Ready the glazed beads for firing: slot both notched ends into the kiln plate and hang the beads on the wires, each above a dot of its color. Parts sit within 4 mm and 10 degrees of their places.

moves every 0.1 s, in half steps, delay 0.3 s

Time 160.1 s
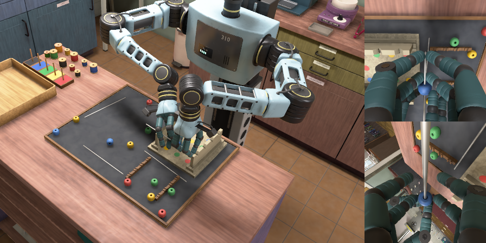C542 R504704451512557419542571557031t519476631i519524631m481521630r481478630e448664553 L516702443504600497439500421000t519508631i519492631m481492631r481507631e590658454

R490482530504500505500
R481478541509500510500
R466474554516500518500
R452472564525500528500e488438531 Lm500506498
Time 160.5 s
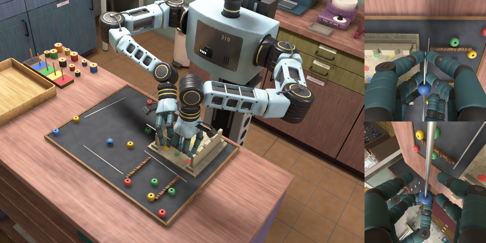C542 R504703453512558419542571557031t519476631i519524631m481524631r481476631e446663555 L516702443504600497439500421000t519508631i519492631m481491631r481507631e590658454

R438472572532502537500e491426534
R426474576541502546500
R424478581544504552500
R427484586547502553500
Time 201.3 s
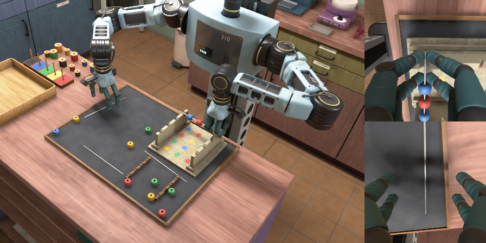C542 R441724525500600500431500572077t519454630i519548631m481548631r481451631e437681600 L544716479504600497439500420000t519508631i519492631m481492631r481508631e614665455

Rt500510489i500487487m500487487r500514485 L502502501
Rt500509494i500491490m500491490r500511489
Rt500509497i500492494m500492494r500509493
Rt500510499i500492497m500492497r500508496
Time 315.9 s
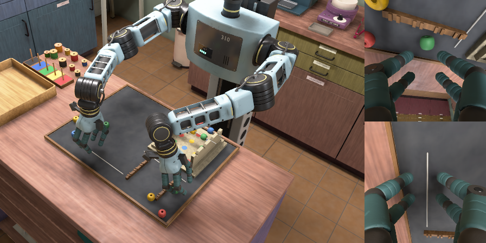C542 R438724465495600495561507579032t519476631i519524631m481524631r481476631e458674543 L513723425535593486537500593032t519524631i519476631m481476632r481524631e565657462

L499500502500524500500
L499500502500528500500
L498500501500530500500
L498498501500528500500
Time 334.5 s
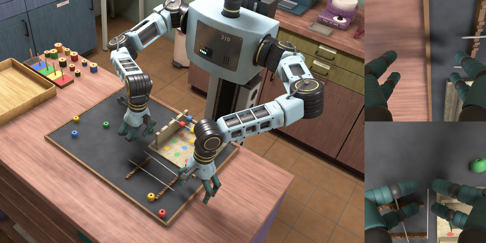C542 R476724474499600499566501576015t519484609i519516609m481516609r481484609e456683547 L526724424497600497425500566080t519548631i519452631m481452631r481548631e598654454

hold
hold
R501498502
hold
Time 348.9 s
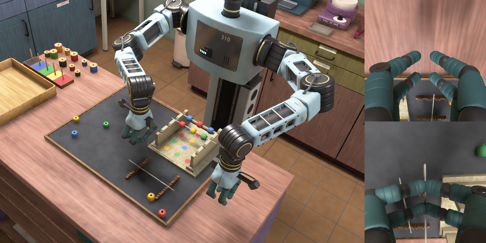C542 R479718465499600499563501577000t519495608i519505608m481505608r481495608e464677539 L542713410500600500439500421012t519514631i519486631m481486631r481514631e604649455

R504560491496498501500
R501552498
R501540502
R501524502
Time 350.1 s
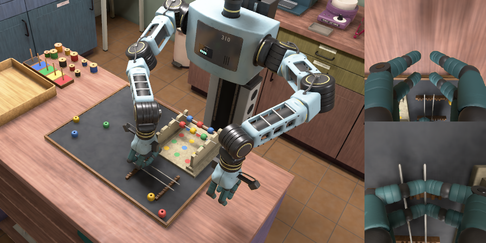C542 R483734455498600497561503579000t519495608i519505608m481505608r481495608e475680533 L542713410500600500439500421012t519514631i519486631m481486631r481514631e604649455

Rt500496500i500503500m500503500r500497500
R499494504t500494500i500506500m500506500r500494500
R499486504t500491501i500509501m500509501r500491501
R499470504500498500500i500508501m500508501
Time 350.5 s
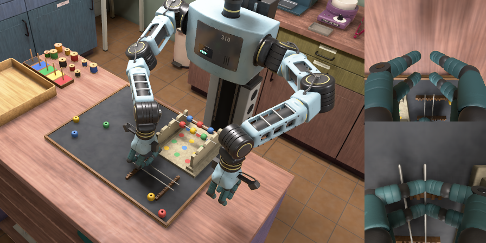C542 R483734455498600498561503579000t519493608i519506608m481506608r481494608e475679533 L542713410500600500439500421012t519514631i519486631m481486631r481514631e604649455

R499454504r500495501
R501434504
R501420504
R501410504r500499500
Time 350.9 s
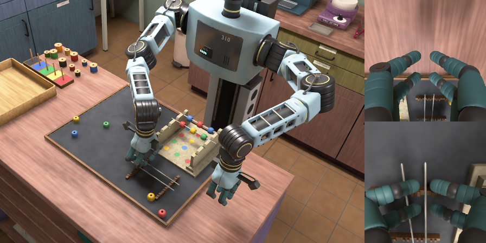C542 R483730455498600498561503579013t519485609i519515609m481515609r481485609e474678533 L542713410500600500439500421012t519514631i519486631m481486631r481514631e604649455

R499412504
R499428504
R499448504
R501470504
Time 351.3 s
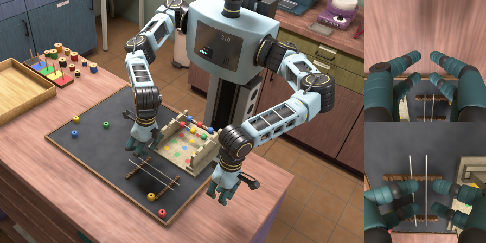C542 R483716455498600497561504579015t519484609i519516609m481516609r481484609e473671532 L542713410500600500439500421012t519514631i519486631m481486631r481514631e604649455

hold
hold
R499498504
hold
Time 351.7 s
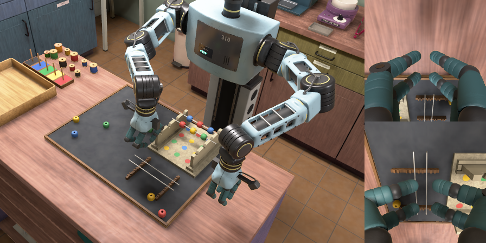C542 R483710455498600498561503579015t519484609i519516609m481516609r481484609e474668532 L542713410500600500439500421012t519514631i519486631m481486631r481514631e604649455

hold
Rt500498503i500502503m500502503r500498503
Rt500488513i500512513m500512513r500488513
Rt500471521i500530522m500530522r500470522
Rt500460519i500542519m500542519r500458519
Rt500463509i500538510m500538510r500462510
Rt500478501i500522502m500522502r500478502
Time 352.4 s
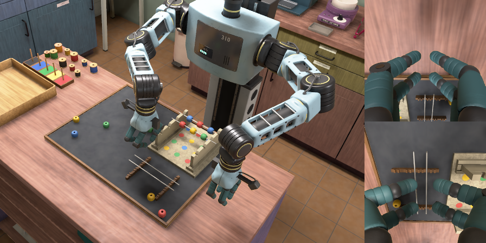C542 R483709455498600498561503579028t519477618i519522617m481522617r481478617e474668532 L542713410500600500439500421012t519514631i519486631m481486631r481514631e604649455

Rt500490499i500512499m500512499r500488499
Rt500497499r500495499
hold
R501494504t500512500i500489500m500489500r500511500 L494500508
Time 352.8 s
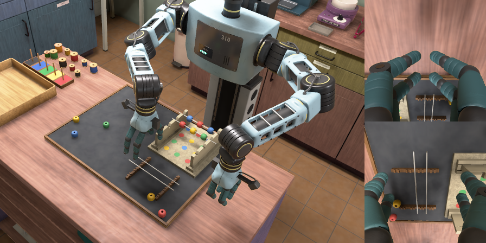C542 R483709455498600498561503579110t519436632i519562632m481562632r481438632e474668532 L542713410500600500439500421012t519514631i519486631m481486631r481514631e604649455

R499488504t500512500 L486502515498500501500
R496480507500496500500t500511499i500489499m500489499r500511499 L471508527496500501500
R489476512500488500500t500510499i500491499m500490499r500509499 L454514541494500502500
R480474516500478500500t500511499i500490499m500490499r500510499 L433520555494500500500e463492501
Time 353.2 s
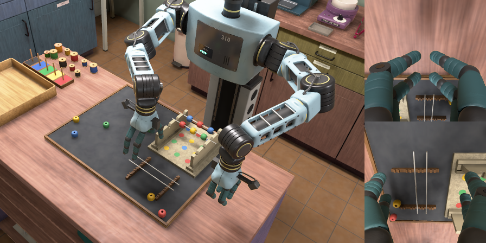C542 R483709455498600498561503579098t519443632i519558632m481558632r481442632e474667532 L541713410500600500439500421012t519514631i519486631m481486631r481514631e604649455

R469474524500466500500t500512500i500488500m500488500r500511500 L416526568492500500500
R459478531500452500500t500513500i500488500m500488500r500512500e467504516 L404530578490500501500
R450486536502442499500t500513500i500488500m500488500r500512500 L399532582490500503500
R445492539502434499500t500512500i500488500m500488500r500512500 L402530579490500503500
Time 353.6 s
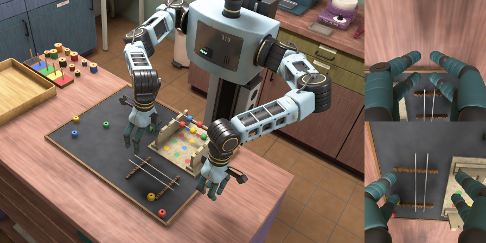C542 R481705456498600498554503584077t519454631i519548631m481548631r481452631e473666532 L534715416500600497439497421012t519514631i519486631m481486631r481514631e601649455

R443496542502430499500t500511500i500488500m500488500r500512500 L415528571493498504500
R443498542502426499500t500505500i500488500m500489500r500512500 L431522558495498504500
R444500544502426499500t500504500i500495500m500495500r500505500 L450516544497500503500
R445500541502426501500i500495500m500495500r500505500 L469510530496500501500
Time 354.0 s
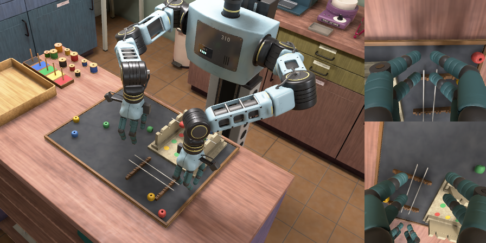C542 R473703462499600498523503597048t519470631i519534631m481534631r481465631e466667536 L517721429499600491439492421012t519514631i519486631m481486631r481514631e591648455

R448500542502428501500t500504499i500496499m500496499r500504499e460490535
R448498542502428501500t500500501i500499500m500499500r500501500e463488536 L494500508
R450498542502428499500t500503500i500494499m500495499r500506499
R450500542498428501500t500499500i500499500m500499500r500501500 L501498502
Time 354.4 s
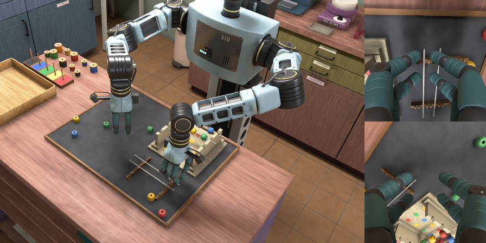C542 R462703469499600498475501597033t519476631i519525631m481525631r481474631e456668544 L508724436498599488440490421012t519514631i519486631m481486631r481514631e582648457

R452504541494428502500
R452508541488430501500t500499500i500502500
R453512539480434502500m500501500
R453516539473436502500
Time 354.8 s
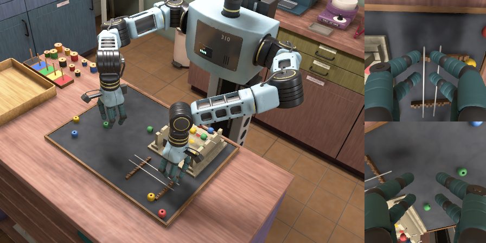C542 R454703475500600498442501581030t519476631i519523631m481523631r481477631e451667549 L508724436498599488440489421012t519514631i519486631m481486631r481514631e582648457

R452520537465438502500
R452524537461440501500
R452526537458442500500e471546600
R453526539458442500500
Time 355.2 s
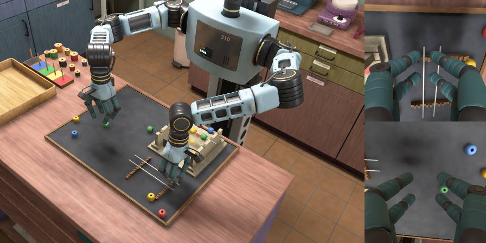C542 R446706481501599486415508553032t519476631i519524631m481524631r481476631e443670561 L508724436498599488440490421012t519514631i519486631m481486631r481514631e582648457

R453526539458440500500
R451526539456440500500
R451526539456440500500
R449526540456442500500
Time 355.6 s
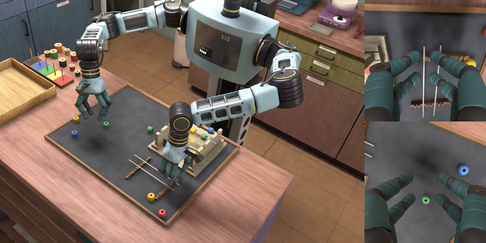C542 R437710487511592463402517513032t519476631i519524631m481524631r481476631e437678582 L508724436498599488440490421012t519514631i519486631m481486631r481514631e582649457

R449528540456442500500
R449528540456442500500
R451528539456442500500
R454526536461446501500
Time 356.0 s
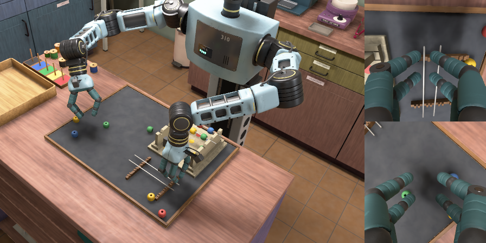C542 R430714492525582449404517479032t519476631i519524631m481524631r481476631e437681592 L508724436498599488440489421012t519514631i519486631m481486631r481514631e582649457

R460524533465452502500
R470518526471462502500
R479514521480472502500
R489506512486482502500
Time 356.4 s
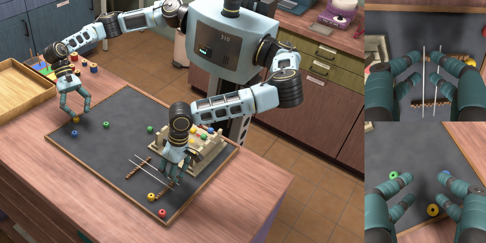C542 R421719499545567441418507444032t519476631i519524631m481524631r481476631e438686596 L508724436498599488440489421012t519514631i519486631m481486631r481514631e582649457

R496502507
R501500502498496501500
hold
hold
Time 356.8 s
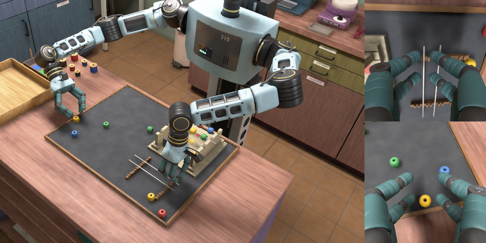C542 R418721502553562441426500433032t519476631i519524631m481524631r481476631e439687593 L508724436498599488440489421012t519514631i519486631m481486631r481514631e582649457

R504498501
hold
hold
hold
hold
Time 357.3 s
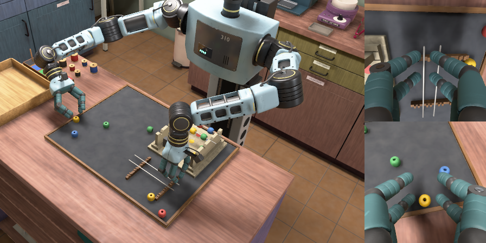C542 R418721502553562442426500433032t519476631i519524631m481524631r481476631e439687592 L508724436498599488440489421012t519514631i519486631m481486631r481514631e582649457

L504500499
R504498499
hold
L504500501
R504498501
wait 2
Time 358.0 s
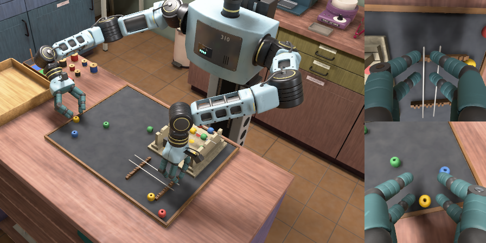C542 R418721501553562442426500433032t519476631i519524631m481524631r481476631e439687592 L508724436498599488440489421012t519514631i519486631m481486631r481514631e582649457

L502504501
R502500501 L502510501500502500500
R502506501 L501518502
R504514501 L500522500
R504524501 L500524500
R504530499 L502524501
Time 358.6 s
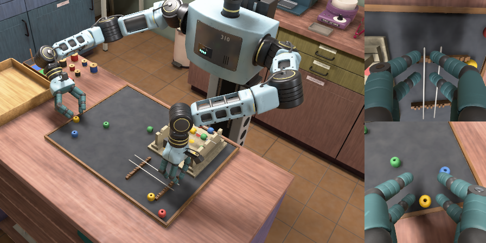C542 R418721501553562442426500433032t519476631i519524631m481524631r481476631e439688592 L508726436498599488439490421012t519514631i519486631m481486631r481514631e582649456

R502528499e510524485 L502518501
R502522501e511526482 L502512501
Re511522486
hold
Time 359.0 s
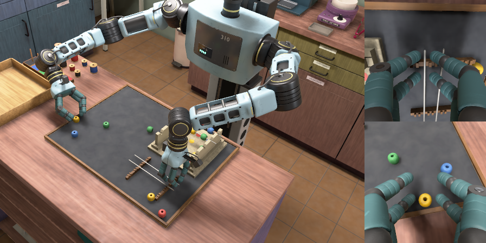C542 R418726501553562442426500433032t519476631i519524631m481524631r481476631e439690592 L508730436498599488439490421012t519514631i519486631m481486631r481514631e581651456

hold
hold
hold
Rt500505500i500496500m500496500r500504500 Lt500496500i500504500m500504500r500496500
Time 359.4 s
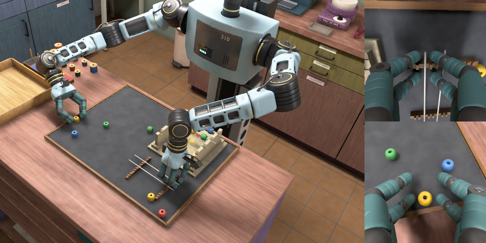C542 R418728501553562442426500433032t519476631i519524631m481524631r481476631e441692591 L508730436498599488439490421012t519514631i519486631m481486631r481514631e581651456

hold
Rt500505500i500496500m500496500r500504500 Lt500496500i500504500m500504500r500496500
Rt500504500i500496500m500496500r500504500 Lt500496500i500504500m500504500r500496500
Ri500496500m500496500r500504500 Lt500496500i500504500m500504500r500496500
Rt500501500i500499500m500499500r500501500 Lt500496500i500504500m500504500r500496500
Rt500503499i500496499m500495499r500505499 Lt500499500i500501500m500501500r500499500
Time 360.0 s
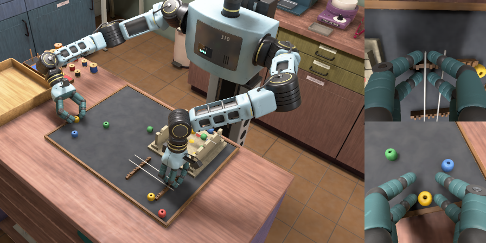C542 R418728501553562442426500433024t519481631i519521631m481521631r481480631e441692591 L508730436498599488439490421005t519510631i519490631m481489631r481511631e581651456

Rm500495498r500505498 Lt500497498i500506497m500506497r500494497
R504496499t500504499i500495499m500494498r500507498 Li500507497
R504492499 L502496501
R506484498501502498500 L504488501i500505498m500505498
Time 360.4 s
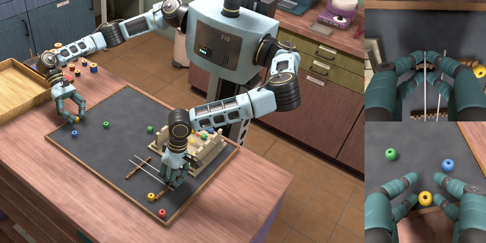C542 R418728501553562442426500433016t519484630i519517630m481519631r481482631e441692591 L508730436498599488439490421001t519508631i519491632m481491631r481509631e581651456

R510478497502506493500 L505478503r500495498
R519470492506514486500t500497501i500503501m500498500r500502500 L508466506502500499500
R525468486510520478500m500498500 L511454509504500499500
R534468480514530471500t500497501m500497501 L517440514505500496500
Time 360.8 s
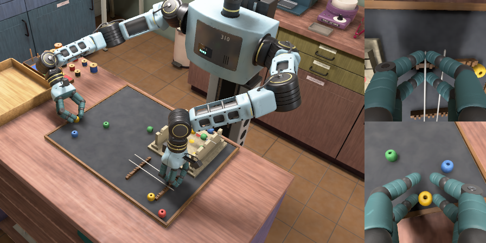C542 R418726501553562442426501433010t519487630i519513630m481518631r481482631e440692591 L508729436498599488439490421000t519508630i519492631m481492631r481508631e581651456

R541470476518536461500r500503500 L523430516507500496500
R546474472519544457500m500496500r500504500 L527422519507500494500e519464507
R550476471521546452500m500496499 L528420523508500493500e519462509
R550478471521548452500m500495499r500505499 L528424523507500494500
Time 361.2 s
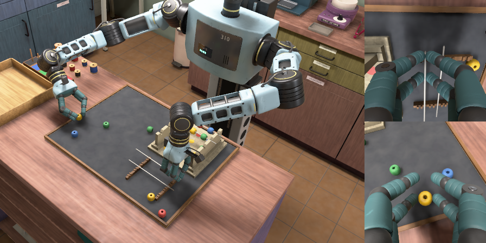C542 R422722499554559440420512441015t519484631i519516630m481519631r481481631e440692592 L509723437499599490439491421000t519508630i519492631m481492631r481508631e583648456

R552480472523548450500 L525432522507500494500
R552480472521548450500 L522446517507500496500
R552482472521548450500m500495498r500506498 L516460512505500496500
R553482474521548452500m500494498 L510474507
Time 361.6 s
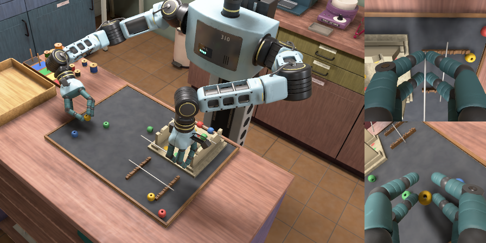C542 R430718493551552432415543470016t519484631i519516631m481518632r481482632e441693597 L514709441502600494439497421000t519508630i519492631m481492631r481508631e588641458

R553482474523548451500
R555482475523548450500m500494498
R555482475523548450500r500507497
R556484477523548450500
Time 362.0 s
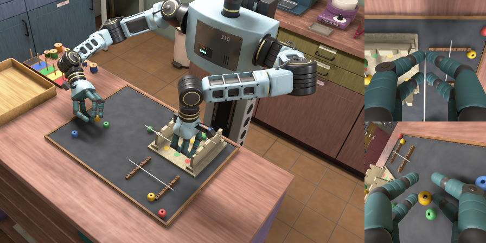C542 R438715488545548425427568500016t519484631i519516631m481518632r481482632e441693602 L516702443504600497439500421000t519508630i519492631m481492631r481508631e589639458

R556484477523548450500m500493497
R558482479521548450500r500507497
R560482478521548450500
R561482480523548451500r500508497
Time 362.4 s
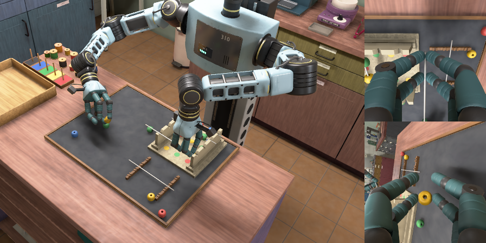C542 R447712484536547420453584528016t519484631i519516631m481518632r481482631e441691603 L516702443504600497439500421000t519508630i519492631m481492631r481508631e589639458

R561484480523548450500
R561484480523548451500m500492497 L502498501
R560486478521548452500r500509497
R556488479520544455500
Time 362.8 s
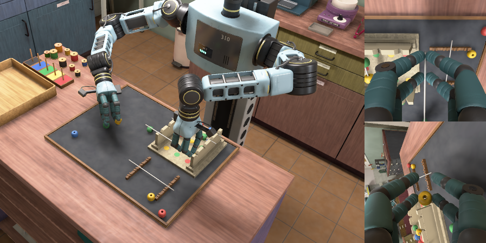C542 R455710480528548417483588545016t519484631i519516631m481518631r481482631e440689602 L516702443504600497439500421000t519508630i519492631m481492631r481508631e589639458

R548490480517540459500
R539492484514532469500
R528496488510524478500m500491498r500510498
R519498494506514486500
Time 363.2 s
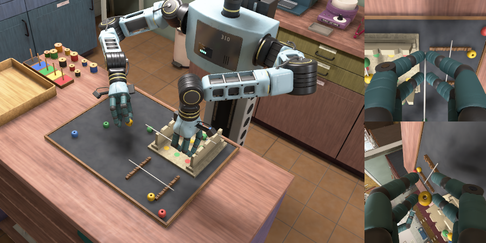C542 R466708476519553417525579556016t519484631i519516631m481517631r481482631e441692595 L516702443504600497439500421000t519508630i519492631m481492631r481508631e589639458

hold
Rr500510497
R502500501
Rm500490497
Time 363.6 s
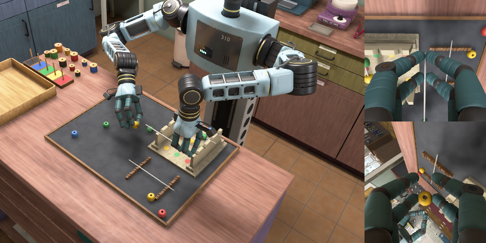C542 R470707474515556418542571556016t519484631i519516631m481518631r481483632e442695590 L516702443504600497439500421000t519508630i519492631m481492631r481508631e589639458

Rr500511496
hold
R503496503
R506492505m500489496
R512486505501502502500
R517482508502502501500r500511495
